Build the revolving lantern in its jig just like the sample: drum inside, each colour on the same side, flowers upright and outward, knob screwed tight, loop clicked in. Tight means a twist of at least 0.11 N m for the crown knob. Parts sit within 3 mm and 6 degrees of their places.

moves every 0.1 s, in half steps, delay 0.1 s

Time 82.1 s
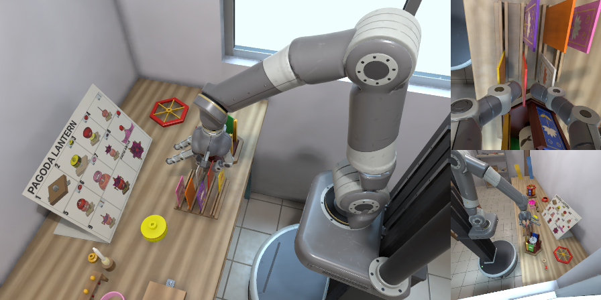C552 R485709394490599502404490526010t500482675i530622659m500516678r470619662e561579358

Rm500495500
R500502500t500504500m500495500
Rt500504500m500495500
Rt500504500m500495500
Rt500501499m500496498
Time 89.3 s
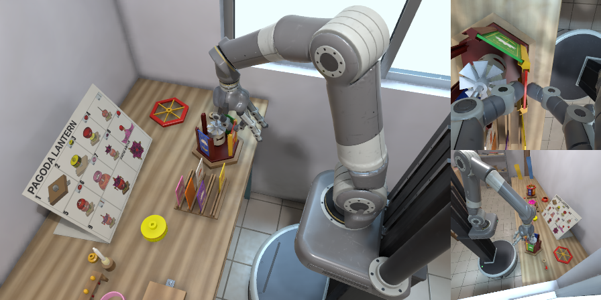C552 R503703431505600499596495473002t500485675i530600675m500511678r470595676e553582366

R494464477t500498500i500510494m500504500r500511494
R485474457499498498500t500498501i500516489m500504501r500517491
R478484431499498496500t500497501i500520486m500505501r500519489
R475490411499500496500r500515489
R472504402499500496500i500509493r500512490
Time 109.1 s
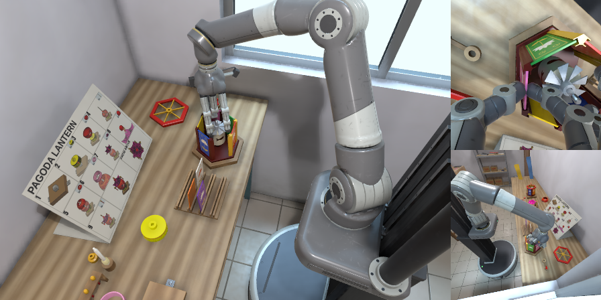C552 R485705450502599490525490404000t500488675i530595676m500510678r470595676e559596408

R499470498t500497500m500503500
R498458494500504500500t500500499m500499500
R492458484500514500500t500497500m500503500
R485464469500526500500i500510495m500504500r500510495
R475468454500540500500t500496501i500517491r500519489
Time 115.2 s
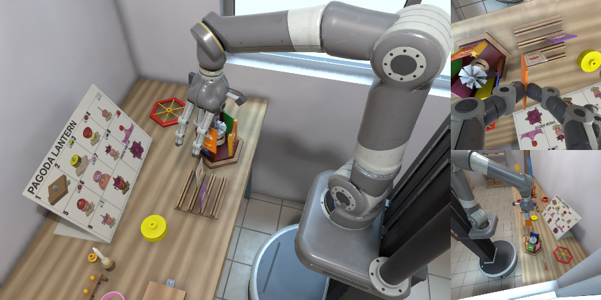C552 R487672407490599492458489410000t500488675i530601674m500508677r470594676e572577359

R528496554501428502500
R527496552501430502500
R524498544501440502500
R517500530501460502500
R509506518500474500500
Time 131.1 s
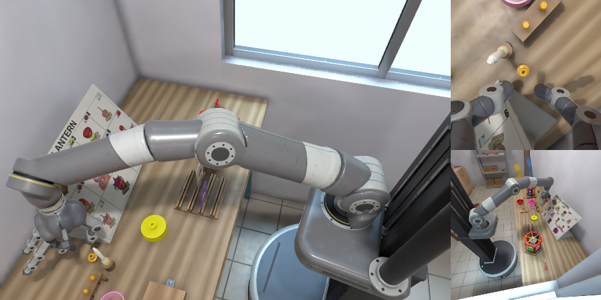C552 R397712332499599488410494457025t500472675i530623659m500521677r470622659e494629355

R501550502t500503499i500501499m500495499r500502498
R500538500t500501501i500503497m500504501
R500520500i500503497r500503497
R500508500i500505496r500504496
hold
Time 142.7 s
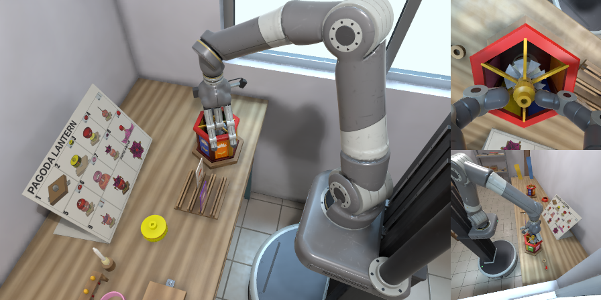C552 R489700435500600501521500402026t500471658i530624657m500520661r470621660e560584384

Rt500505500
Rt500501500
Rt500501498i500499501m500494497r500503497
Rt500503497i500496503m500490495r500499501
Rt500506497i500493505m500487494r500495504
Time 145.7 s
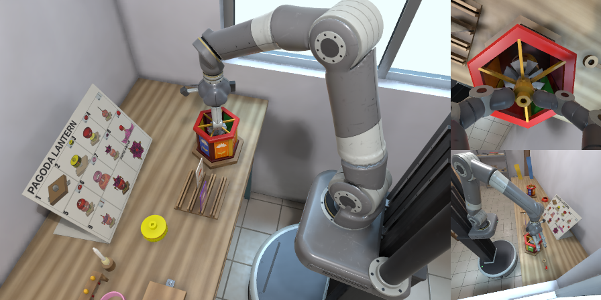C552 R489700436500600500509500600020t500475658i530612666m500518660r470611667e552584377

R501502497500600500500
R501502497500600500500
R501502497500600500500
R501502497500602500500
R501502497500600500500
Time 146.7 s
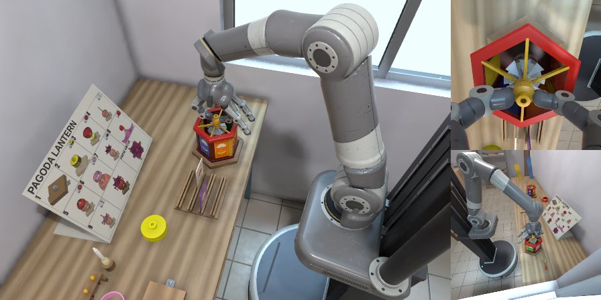C552 R490700435500600500593501463020t500475658i530612666m500518660r470611667e549584371

hold
hold
Rt500502499m500497499r500501500
R500500500499494498500t500501500m500499500r500501500
R500500500500476500500t500499500m500501500r500499500
R500500500500454500500t500498500m500502500r500499500
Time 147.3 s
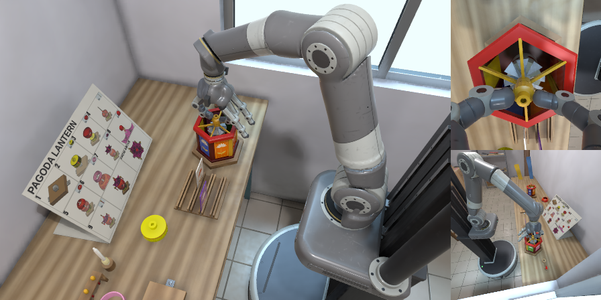C552 R490700435500600500595500467021t500474658i530612666m500519660r470612667e549584371

R500500500500428500500t500496500m500503500
R499502503500408500500t500496500m500503500
R499500503500400500500m500503500
R499500503500400500500t500501500
R498500501500400500500i500506496m500503500r500506496
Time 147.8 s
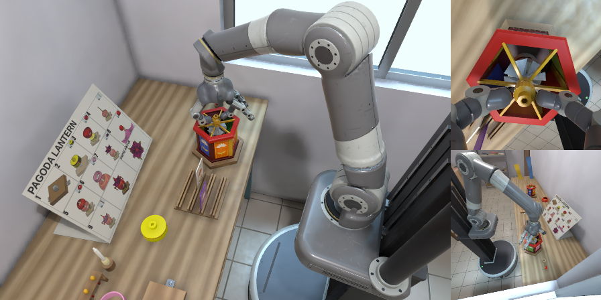C552 R489701435500600500587500549029t500470658i530612666m500523660r470611667e550584373

R500500500500400500500i500509494r500509493
R501498502500400500500i500509494r500510493
R499500503500400500500i500507495r500508494
R498500501498400501500i500504497r500505496
R497500499498400501500i500502498
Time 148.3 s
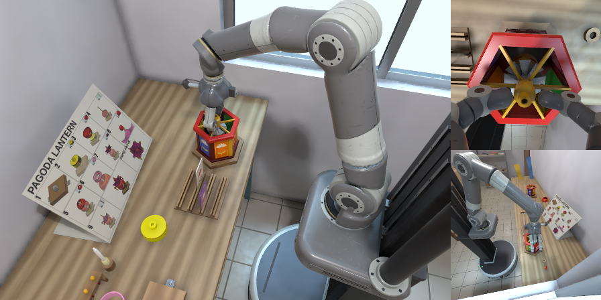C552 R489701435500600500509500600029t500472658i530623659m500525660r470623659e552584376

R498500501500400500500
R500500500500400500500i500501499r500501499
R499500498500402500500i500501499r500501499e511500513
R499500498500400500500
R500500500500400500500
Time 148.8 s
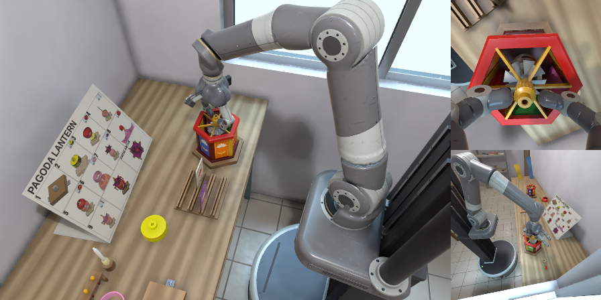C552 R489701435500600500423500564029t500472658i530624657m500525660r470624657e554584379

R497500499500400500500
R499500498500402500500
R500500500500400500500
R500500500500400500500
R499500498500400500500
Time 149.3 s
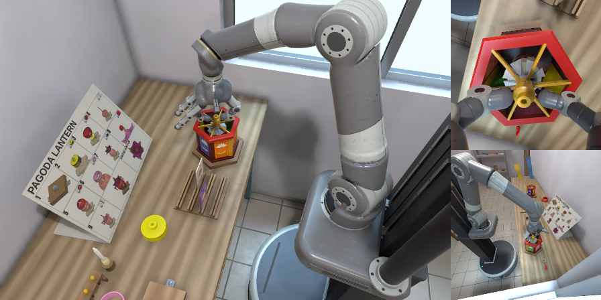C552 R488701435500600500404500473029t500472658i530624657m500525660r470625657e556584381

R501502497500400500500
R502502499500400500500
R502500499500400500500
R502500499500402500500
R502500499500408500500
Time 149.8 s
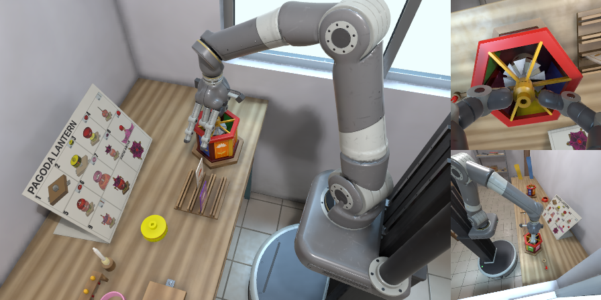C552 R489701435500600500467500405029t500472658i530624657m500525660r470625657e558584383

R500500500500420500500t500503501m500497500
R500500500500438500500t500505501m500495500
R500500500500458500500t500505500m500495500
R500502500500480500500t500499500m500495500
Rt500500499m500498499
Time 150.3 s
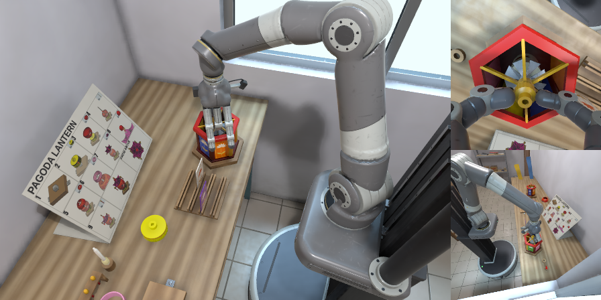C552 R489701435500600500518500402023t500475658i530624657m500522661r470625657e560584384

R499502498500516500500t500503498i500496503m500494497r500496504
R500502500500540500500t500506497i500493506m500491495r500493506
R498502501500568500500t500507497i500493506m500490495r500493506
R498500501500590500500t500508497i500492506m500489495r500492506
R498500501500598500500i500492506r500492506
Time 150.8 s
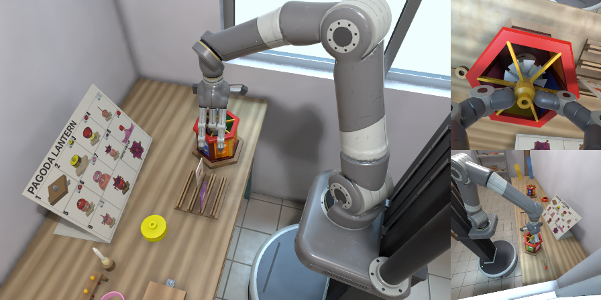C552 R489701435500600500471500404020t500476657i530617663m500520659r470617663e558584383

R498500501500600500500i500492506r500492506
R498500501500600500500i500492505r500492505
R498502501500600500500i500492505r500492505
R499502503500600500500i500492505r500492505
R499500503500600500500i500492505r500492505
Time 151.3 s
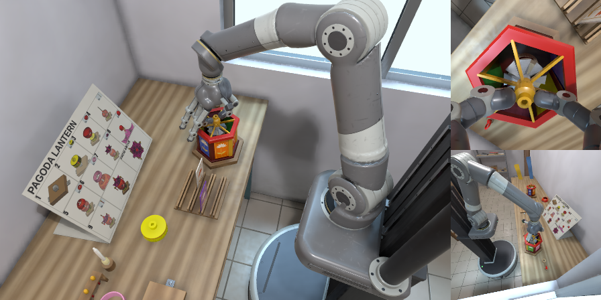C552 R488701435500600500405500470020t500476657i530605671m500520659r470605671e556584381

R499502503498600501500
R501502502500600500500
R501502502500600500500
R501502502500600500500e499500498
R501500502500600500500
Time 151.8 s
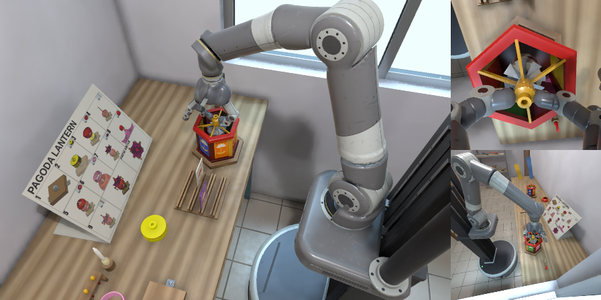C552 R488701435500600500421500561020t500476657i530599675m500519659r470600675e554584379

R503502501500600500500
R502502499500600500500
R503502501500600500500
R503502501500600500500
R502502499500600500500
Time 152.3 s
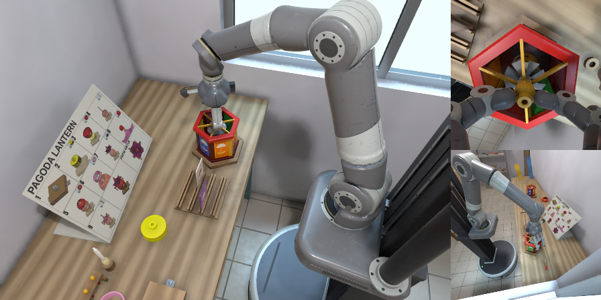C552 R489701436500600500506500600020t500476657i530599675m500520659r470600675e552584377

R502502499500600500500
R502502499500600500500
R502502499502600499500
R502502499502600499500
R501502497500600500500
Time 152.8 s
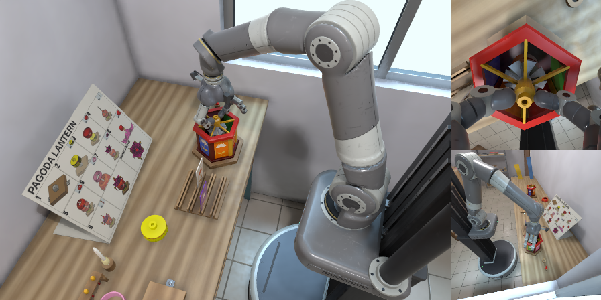C552 R489701435500600500585500552020t500476657i530599675m500520659r470600675e550584374

R501502497500600500500
R501502497500600500500
R501502497500600500500
R499502498500580500500
R500502500500540500500
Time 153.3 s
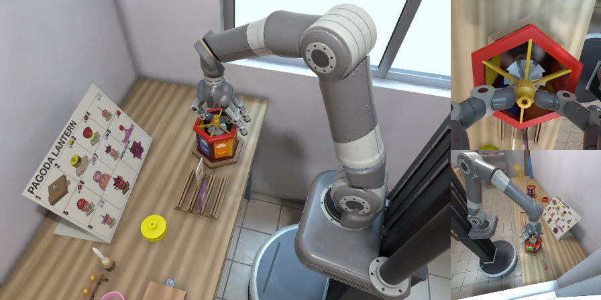C552 R489701435499600500594501465020t500476657i530599675m500520659r470600675e548584371

hold
hold
R500500500t500506498m500491497
R500498500499494498500t500502499m500497499
R500500500499476498500t500499500m500501500
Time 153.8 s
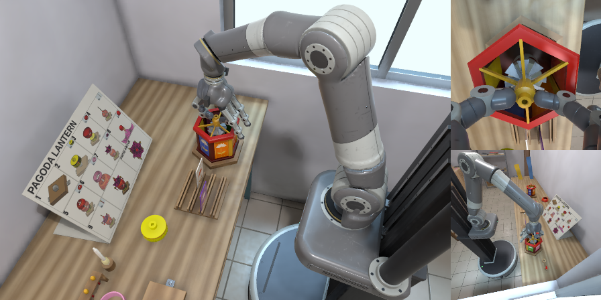C552 R489701435500600500592500461020t500476658i530599675m500520660r470600675e548584371

R500500500500454500500t500498500m500502500
R500500500501428502500t500497500m500503500
R501500502500408500500t500497500
R501500502500402500500
R499500503500400500500
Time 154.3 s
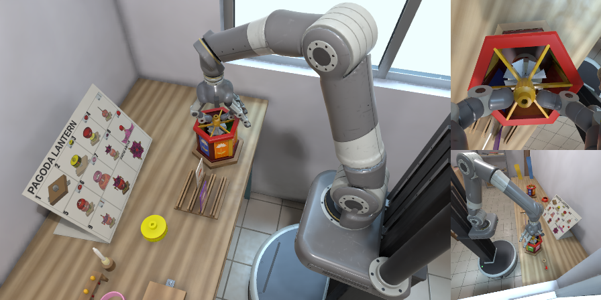C552 R489701435500600500595500531027t500473658i530599675m500523660r470600675e549584373

R501500502500400500500t500500499i500506497m500501500r500506497
R498500501500400500500t500501500i500514491r500514491
R498500501500400500500i500518488m500501500r500518488
R498498501500400500500t500500501i500516489m500501500r500515489
R500498500498400501500i500512490r500511491
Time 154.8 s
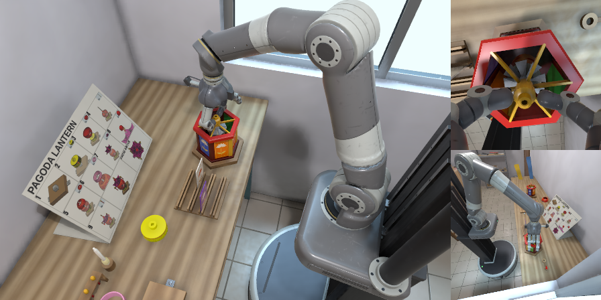C552 R489701436500600500528500596028t500473657i530616664m500524660r470617664e551584376

R500500500498400501500i500507494r500507494
R498500501500402500500i500505496
R497500499500400500500i500505496r500503497
R499500498500400500500i500505496
R500500500500400500500e512500515
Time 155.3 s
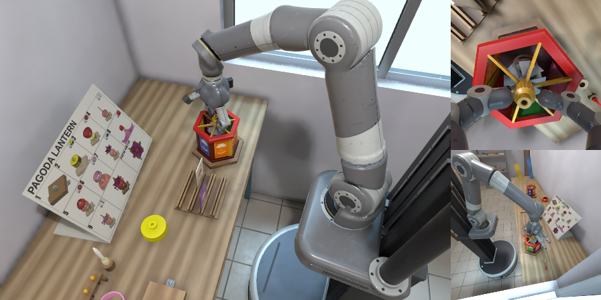C552 R489701435500600500437500578029t500472658i530623658m500525660r470623658e553584378

R500500500500400500500r500501499
R500500500500400500500
R499500496500402500500
R499500498500402500500
R502500499500400500500
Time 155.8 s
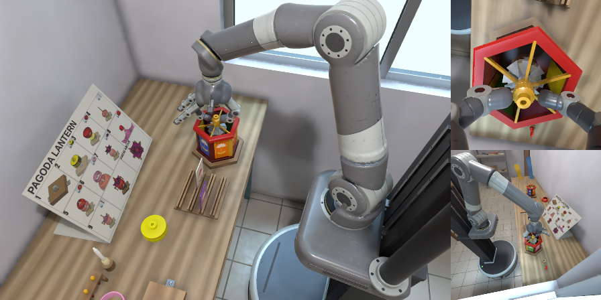C552 R488701435500600500400500493029t500472658i530624657m500525660r470624657e556584381

R502500499500400500500
R499500498500402500500
R499500498500400500500
R502500499500400500500
R502500499500402500500
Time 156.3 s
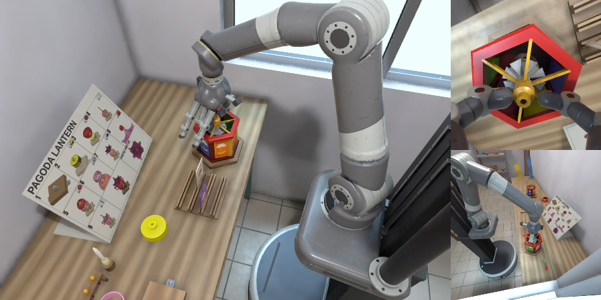C552 R489701435500600500449500414029t500472658i530624657m500525660r470624657e558584383

R502500499500408500500
R502500499500418500500t500503500m500497500
R502500499500438500500t500505500m500495500
R500500500500458500500t500505500m500495500
R500502500500478500500t500499500m500495500
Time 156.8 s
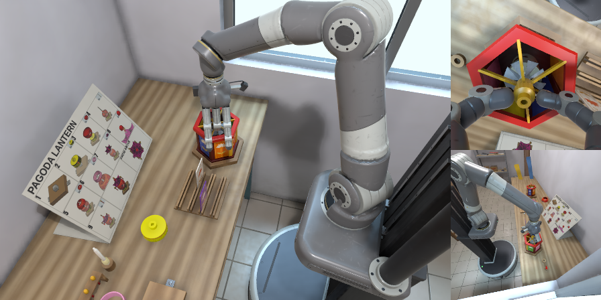C552 R489701435500600500515500401023t500475658i530624657m500521660r470624657e560584384

Rt500500499m500498499
R500502500500518500500t500503498i500497503m500494497r500497503
R498502501500542500500t500507497i500493506m500491495r500494505
R498502501500568500500t500507497i500493506m500490495r500493506
R498502501500588500500t500507497i500492506m500489495r500492506
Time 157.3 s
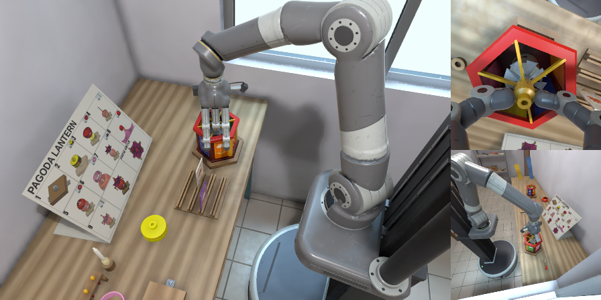C552 R489701435500600500488500401020t500476657i530619662m500520659r470620661e559584384

R498500501499598498500i500492506r500492506
R498500501499600498500i500492506r500492506
R496502501500600500500i500492505r500492505
R498502501500600500500i500492505m500489495r500492505
R499502503500600500500i500493504r500492505
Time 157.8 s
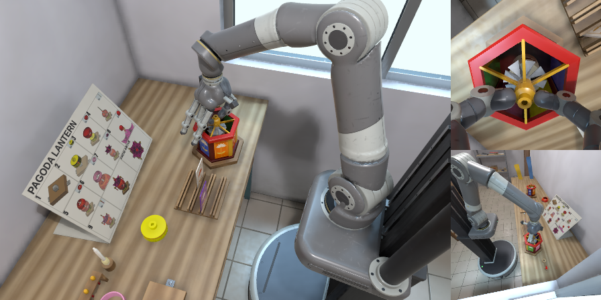C552 R489701435500600500412500452020t500476657i530607670m500520659r470608669e556584381

R499502503500600500500i500492504r500492505
R499502503500600500500r500492504
R501502502500600500500i500494503r500493504
R501502502500600500500i500494503r500494503
R501502502500598500500
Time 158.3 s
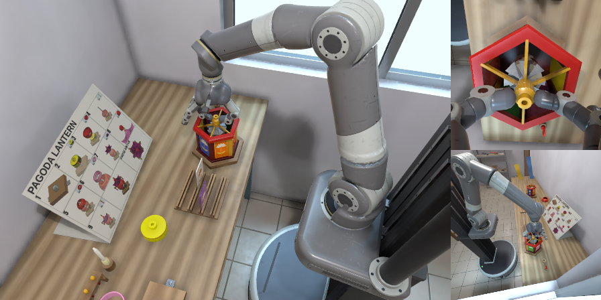C552 R488701435500600500407500537020t500476657i530599674m500520659r470598675e554584380

R501502502500600500500
R503502501500600500500
R503502501500600500500e501500496
R503502501500600500500
R503502501500600500500
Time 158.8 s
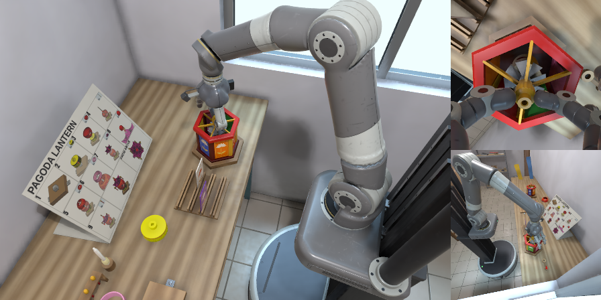C552 R489701436500600499487501599020t500476657i530595676m500520659r470595676e552584377

R502502499500598500500
R502502499500600500500
R502502499502600499500
R504502499502600499500
R503502497500600500500
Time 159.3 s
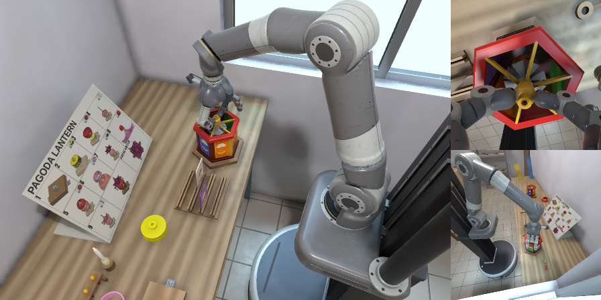C552 R489701436500600500574500568020t500476657i530595676m500520659r470595676e550584375

R501502497500600500500
R501502497500598500500
R501502497500600500500
R499502498500600500500
R499502498500580500500
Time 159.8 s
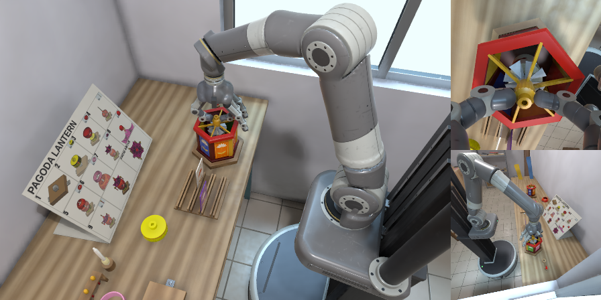C552 R489701435500600500598500478020t500476657i530595676m500520659r470595676e548584372

R499502498500540500500
hold
hold
R499500498t500505498m500491496
R499500498499494498500t500502500m500496499
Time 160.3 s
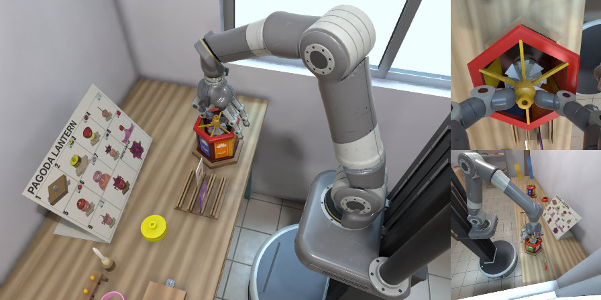C552 R489701435499600500592501461020t500476657i530595676m500520659r470595676e548584371

R499500498500476500500t500499500m500501500
R500500500500454500500t500498500m500502500
R500500500500428500500t500496500m500503500
R501500502500408500500
R501500502500402500500
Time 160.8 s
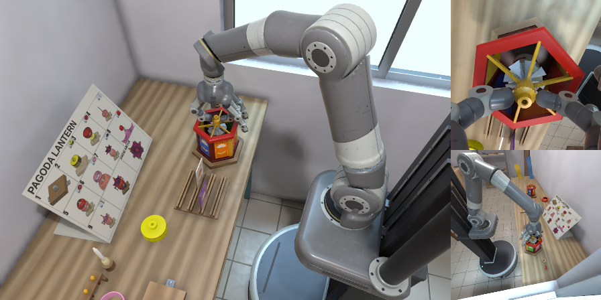C552 R489701435500600500599500513026t500473657i530595676m500523660r470595676e549584373

R499500503500400500500t500499500i500505497m500502500r500505497
R499500503500400500500t500501500i500517491r500517491
R499500503500400500500i500519489r500520488
R498498501500400500500i500518488r500516490
R498500501500400500500t500500501i500512491r500511492
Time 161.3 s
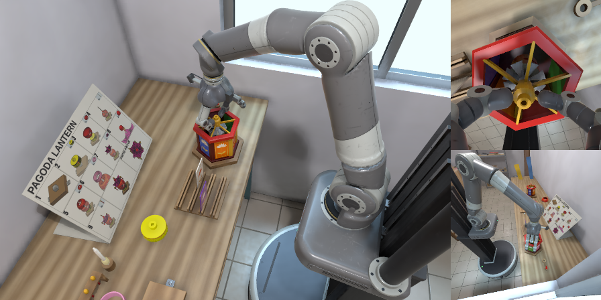C552 R489701436500600500546500589028t500473657i530613666m500525660r470613666e551584375

R500500500498400501500i500509493r500509493
R500500500498400501500i500506495
R498500501500400500500r500503497
R497500499500398500500r500503498
R499500498500400500500r500503497
